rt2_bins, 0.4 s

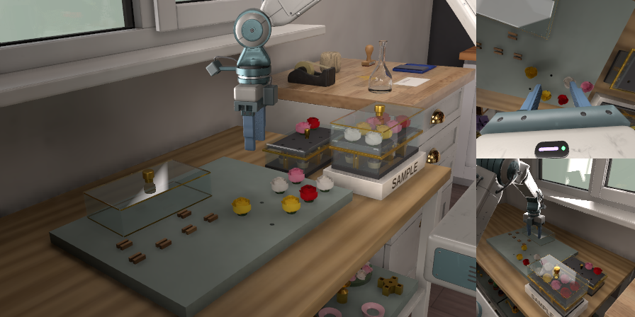R 542 179 158, 0 1 -100, 33 -95 -1, 56. Base. Camera -43 949 480, 59 -72 -35, -78 -62 -4

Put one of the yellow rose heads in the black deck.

0 115 178 94 128 128 170 125 128 128 128
